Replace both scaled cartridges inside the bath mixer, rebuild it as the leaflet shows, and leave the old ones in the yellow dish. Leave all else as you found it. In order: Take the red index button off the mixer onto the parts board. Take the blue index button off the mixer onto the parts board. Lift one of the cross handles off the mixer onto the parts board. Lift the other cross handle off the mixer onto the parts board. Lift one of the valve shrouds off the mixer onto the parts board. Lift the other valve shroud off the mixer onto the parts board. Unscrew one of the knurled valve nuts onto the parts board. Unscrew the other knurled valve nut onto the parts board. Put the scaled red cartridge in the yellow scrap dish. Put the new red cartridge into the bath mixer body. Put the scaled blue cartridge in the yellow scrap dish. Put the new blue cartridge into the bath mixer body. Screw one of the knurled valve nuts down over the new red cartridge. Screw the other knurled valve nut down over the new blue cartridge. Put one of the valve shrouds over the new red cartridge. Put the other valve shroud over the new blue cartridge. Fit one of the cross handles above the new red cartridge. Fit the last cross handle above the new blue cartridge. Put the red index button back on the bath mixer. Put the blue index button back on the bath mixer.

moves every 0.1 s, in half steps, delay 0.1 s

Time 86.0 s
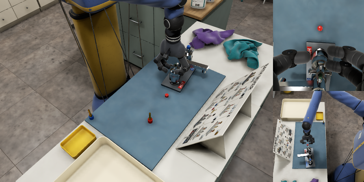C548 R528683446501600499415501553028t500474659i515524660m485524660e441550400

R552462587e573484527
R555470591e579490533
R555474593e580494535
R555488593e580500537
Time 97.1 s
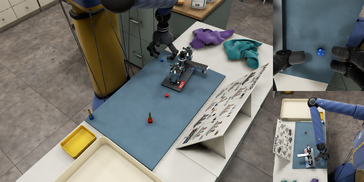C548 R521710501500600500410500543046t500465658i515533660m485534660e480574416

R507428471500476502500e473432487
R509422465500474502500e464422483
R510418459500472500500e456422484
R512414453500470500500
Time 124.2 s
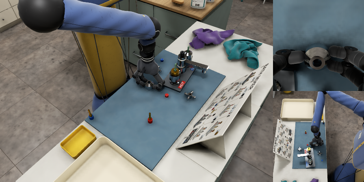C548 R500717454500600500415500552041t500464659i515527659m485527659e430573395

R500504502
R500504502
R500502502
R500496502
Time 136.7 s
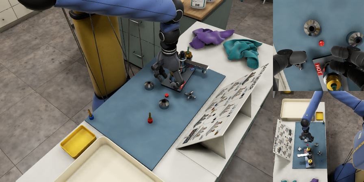C548 R523690435500600500439500579043t500467658i515532660m485532660e433557396

R528446558500532500500e535476513
R525456556500530500500
R523466554500526502500
R523482548502524502500
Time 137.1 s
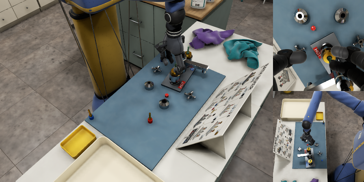C548 R528678447500600499461501592043t500467658i515532660m485532660e440551399

R522492544502520500500
R516500537500516500500
R511500529500510500500
R506498518
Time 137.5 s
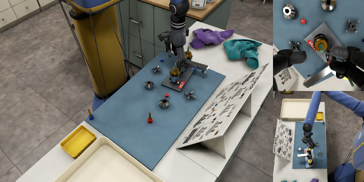C548 R532676456500600500476500597043t500467658i515532660m485532660e448552401

R501496508500502500500
hold
hold
R502522502
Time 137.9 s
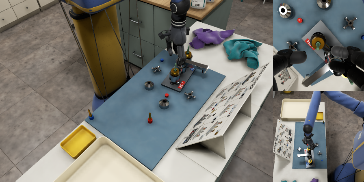C548 R533676458500600500478500598043t500467658i515532660m485532660e449552402

R502546502e506528497
R500562502
R500566502
R498564504
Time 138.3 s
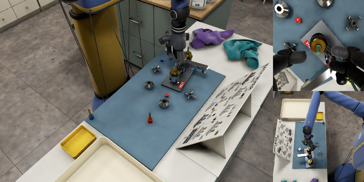C548 R533685458499600500478500598043t500467658i515532660m485532660e451557402

R498552504
R500538502
R500524504
R500510504
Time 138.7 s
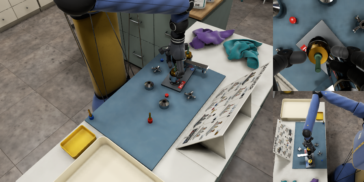C548 R533697458499600500478500598043t500467658i515532660m485532660e453566402

hold
hold
Rt500505500i500496500m500496500
Rt500506500i500495500m500495500
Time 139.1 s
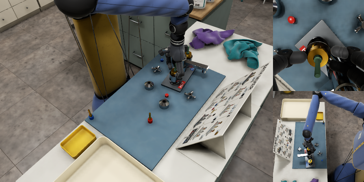C548 R533699458500600500478500598043t500467658i515532660m485532660e453568402

Ri500495500m500495500
Rt500499500i500495500m500495500
Rt500498500i500495500m500495500
Ri500495500m500495500
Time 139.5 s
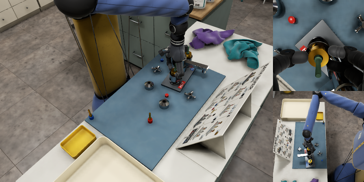C548 R533699458500600500478500598034t500470659i515526660m485526660e453568402

Ri500495500m500495500
Ri500499500m500495500
Rt500503500m500500499
Rt500505499i500498499m500499499
Rt500506498i500496498m500498498
Rt500504498
Rt500505499m500496499
R500498502500494500500t500505499i500496499
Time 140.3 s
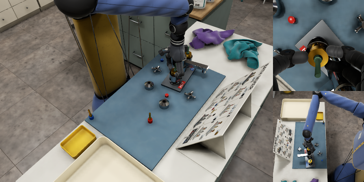C548 R533699458500600500478500598030t500470659i515523660m485523660e453568402

R500498502500460500500e500486500
R498498504500424500500
R500498504500408500500i500495498m500495498e513474507
R500498504500404500500t500505498
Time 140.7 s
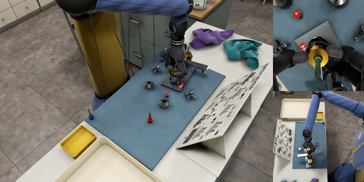C548 R533699458500600500451500587029t500471659i515522660m485522660e454565402

R500498504500404500500
R500498504500404500500e511474507
R500498504500404500500
R500498504500404500500
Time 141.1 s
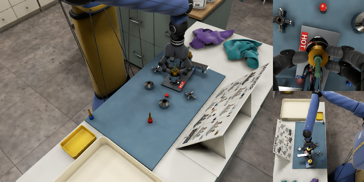C548 R533699458500600500405500532029t500471659i515522660m485522660e456558404

R500498504500416500500t500503499i500497499m500497499
R500498504500452498500t500501500i500499500m500499500e507486505
R500498504500498498500t500499500i500501500m500501500
R500498504500550500500t500497500i500502500m500503500
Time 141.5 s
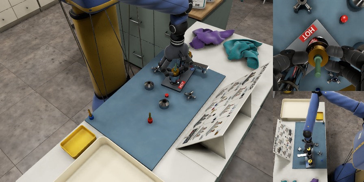C548 R533699458500600500403500476029t500471659i515523660m485522660e458553405

R500498504500586500500t500496500i500504500m500504500
R500498502500598500500
R500498502500596500500t500499500e491530495
R500498502498596500500t500502500i500502500m500502500
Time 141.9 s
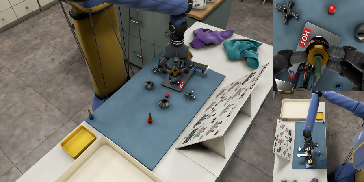C548 R533699458500600500404500528037t500467659i515526661m485526660e456559404

R500498504498596500500t500503500
R500500504500596500500e485532491
R500498504500596500500
R500498502500572500500t500501499i500499499m500499499
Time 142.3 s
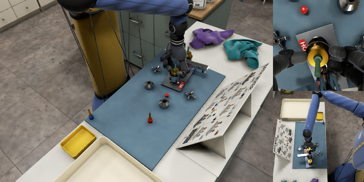C548 R533699458500600500447500585037t500469659i515528661m485528660e454564402

R500498502500534500500t500504499i500497499m500497499
R500496502t500507497i500495498m500495498
Rt500509497i500493498m500493498
R500498504500476500500i500494498
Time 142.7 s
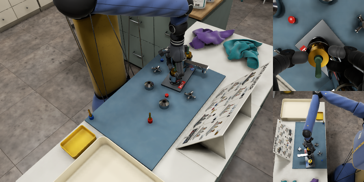C548 R533699458500600500478500598032t500471658i515526660m485526659e452568402

R500498504500436500500t500508497i500495498m500494498e513480507
R500496504498410500500t500508497i500495498
R500496504498404500500m500494498
R500496504500402500500
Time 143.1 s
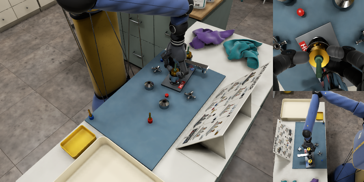C548 R533699457500600500442500581029t500472658i515524659m485524659e454564402

R500498504500402500500e511472507
R500498504500404500500
R498496504500404500500
R498496504500406500500t500507497m500495498e509474507
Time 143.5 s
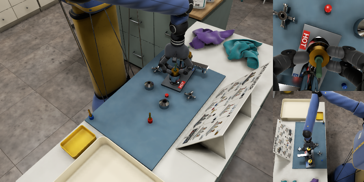C548 R533699457500600500402500521029t500473658i515524659m485524659e457558404

R498498504500438500500t500503499i500498499m500498499
Rt500499500i500501500m500501500
R498498504500530498500t500498500i500502500m500502500
R498498502500576498500t500498500i500503500m500502500e489526493
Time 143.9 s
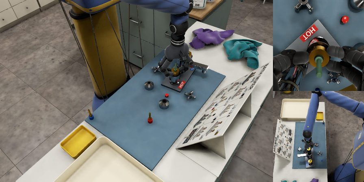C548 R533699458500600500403500476030t500472658i515524659m485525659e459554406

R500498502500596500500m500502500
R500498502500598500500
R500500502500596500500
R500498502500594500500e487530493
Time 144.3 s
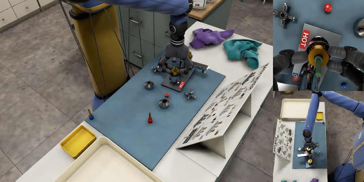C548 R533699458500600500408500539035t500469659i515527659m485527660e456559403

R500498504498596500500
R500496504498596500500
R500498504500586500500t500506500i500496501m500496501e487524493
R500498502500550500500t500504499i500499500m500499500
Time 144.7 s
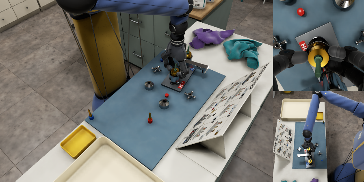C548 R533699458500600500457500590035t500469659i515527659m485527660e453566402

Rt500506498i500498499m500497499
Rt500507497i500496498m500496498
R498496504500490500500t500508497i500495498m500495498
R498496504500454500500t500509497i500494498m500495498
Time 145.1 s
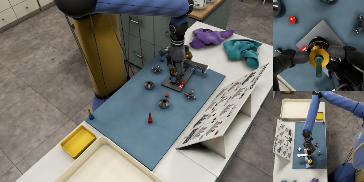C548 R533699457500600500478500597030t500473658i515525659m485525659e453567402

R498496504500418500500m500495498
R498496504500402500500e515472509
R498496504498402500500t500509496
R498498504500402500500m500494498
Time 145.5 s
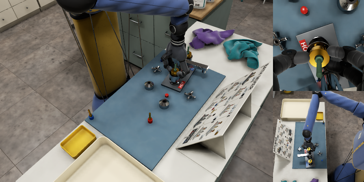C548 R533699457500600500434500575029t500473659i515525659m485525659e454563403

R498498504500402500500e507474505
R498498504500402500500
R498498504500402500500
R498498502500420500500t500505498i500497499m500497499
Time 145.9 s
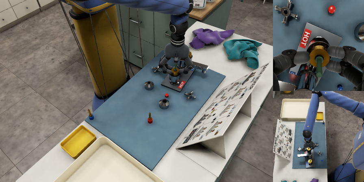C548 R533699458500600500401500512029t500473659i515525659m485524659e457557405

R498498502500458500500t500501500i500499500m500499500e502486502
R498498502500506498500t500499500i500501500m500501500
R498498502500556498500t500497500i500503500m500503500
R498498502500586500500
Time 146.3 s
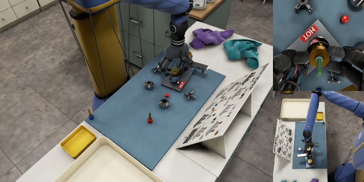C548 R533699458500600500402500481030t500472659i515525660m485525660e458554405

R498498502500596500500e489530493
R500498502500596500500
R500498504500596500500
R500498504500596500500e491528495
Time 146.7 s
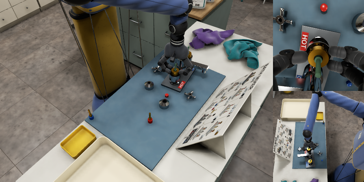C548 R533699457500600500417500556035t500470659i515528659m485527660e454562403

R500498504498596500500
R500498504500594500500t500504500i500499501m500499501
R500500502500566500500t500506500i500496501m500496501
Rt500503499m500496500
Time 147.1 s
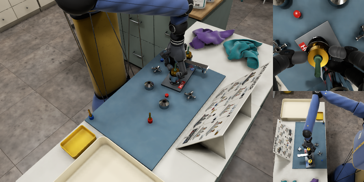C548 R533699458500600500466500594035t500470659i515528660m485527660e453566402

R498496504t500502498i500500499m500500499
R499496506t500505497i500498498m500498498
R500498504500470500500t500509496i500496497m500496497
R500498504500430500500t500510496i500495498m500495498e506478503
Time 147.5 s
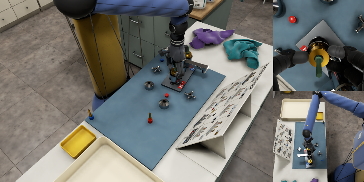C548 R533699457500600500477500597032t500471659i515526660m485526660e452567402

R500496504500406500500i500495498m500495498
R499496506498402500500
R499496506498402500500m500494498e515474509
R498496504500402500500
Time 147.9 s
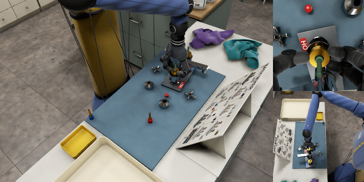C548 R533699457500600500426500567030t500473658i515525659m485525659e454563403

R498496504500402500500
R498496504500402500500e513470509
R498496504500408500500
R498496504500442500500
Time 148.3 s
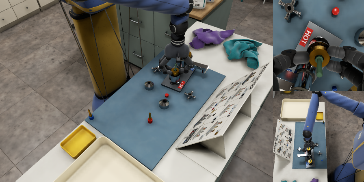C548 R533699458500600500400500501030t500473658i515525659m485525660e458556405

hold
hold
hold
R500498502
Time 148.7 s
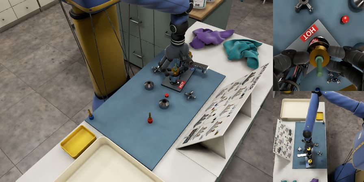C548 R533699458500600500403500476030t500473658i515525659m485525660e459554406

hold
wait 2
R500498502500500500500
hold
hold
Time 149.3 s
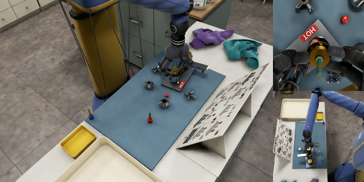C548 R534699458499600500403499476030t500473658i515525659m485525660e459554406

hold
Rt500506498i500496499m500496499
R498496502500506498500t500502500i500499500m500499500
R498496502498540498500t500499500i500501500m500501500
R496498502498578500500t500498500i500502500m500502500
R498498502500596500500e481532488
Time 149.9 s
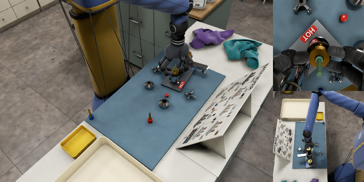C548 R533699458500600500400500497032t500471659i515526660m485526660e457557404

R500498504500596498500
R500498504500596500500t500500499e489530493
R500500504500596500500
R500498504500596500500
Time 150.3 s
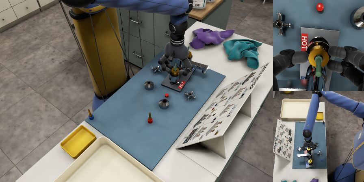C548 R533699458500600500418500558035t500470659i515527660m485527660e455561403

R498498504500594500500e485530493
R498498502500580500500t500501500i500499500m500499500
R500498502500544500500t500503500
Rt500505499i500497500m500497499
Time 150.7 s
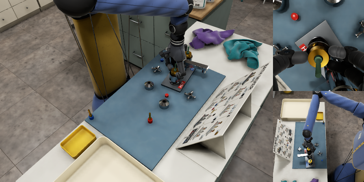C548 R533699458500600500473500596035t500470658i515527660m485527660e452567402

Rt500506498i500496499m500496498
R500498504498482500500
R500498504498444500500t500506498i500497499m500496499e508484503
R500496504500414500500
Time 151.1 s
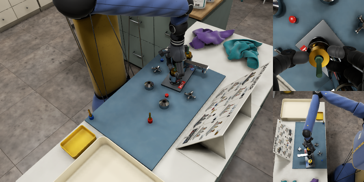C548 R533699457500600500473500596030t500472658i515525659m485525659e452568402

R500496504500402500500
R500498504500402500500e509474505
R499498506500402500500
R498496504500404500500
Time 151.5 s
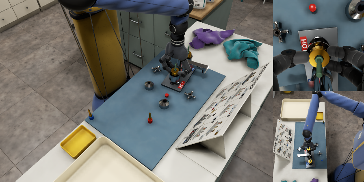C548 R533699457500600500419500558030t500473658i515525659m485525660e455562403

R498498504500404500500e511472507
R498498504498404500500
R498496504498428500500t500502499i500499500m500499500
R498498504500468500500t500499500i500501500m500501500
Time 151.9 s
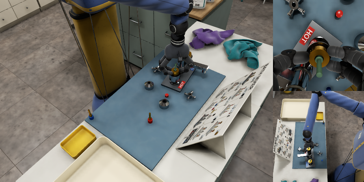C548 R533699458500600500401500489030t500472658i515525659m485525660e458555405

R498498502500520500500t500498500i500502500m500502500
R498498502500568500500t500498500i500502500m500502500e487522491
R498498502500592500500
R500498504500596500500
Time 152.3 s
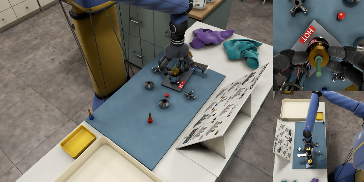C548 R533699458500600500400500499034t500470659i515526660m485527660e457556405

R500498502500596500500e485530491
R500498502500596500500
R500498504498596500500
R500498504498596500500t500501500i500501500m500501500e491528495
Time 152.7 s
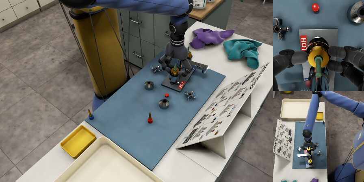C548 R533699457500600500425500566035t500469659i515527660m485527660e454563403

R500498504500592500500t500503500i500497500m500497500
R500498502500558500500i500499500m500499500
R500500502500520500500t500505498i500498499m500498499
Rt500506498i500498499m500497499
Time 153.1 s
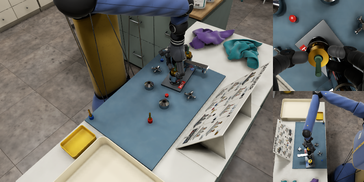C548 R533699458500600500476500597033t500471659i515525660m485526660e452568402

R500498504498494500500t500506498i500497499
R498496504498462500500m500497499
R498496504500424500500t500506498i500496499m500497499e509478505
R501498506500404500500m500497499
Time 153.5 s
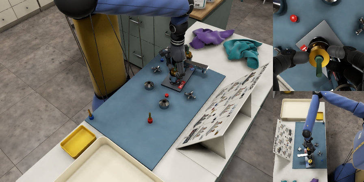C548 R533699457500600500467500594030t500472658i515525659m485525659e453567402

R501498506500400500500
R500496504500402500500e509474505
R498498504500402500500
R498498504500402500500e513472509
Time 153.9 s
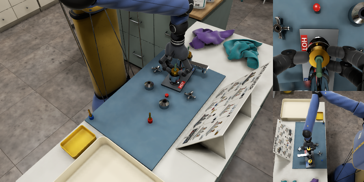C548 R533699457500600500413500549029t500473658i515524659m485525659e455561403

R498498504500404500500
R498498504500414500500t500504499i500498500
R498498504500450500500t500501500i500499500m500499500
R498498504500498500500t500499500i500501500m500501500
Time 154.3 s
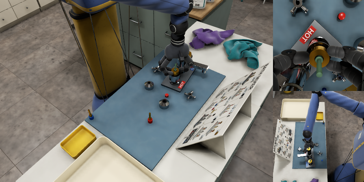C548 R533699458500600500402500482029t500473659i515524659m485525659e458555405

R498498502500548500500t500497500i500503500m500503500e489514493
R498498502500584500500
R500498504500596500500
R500498504500596500500e489530493
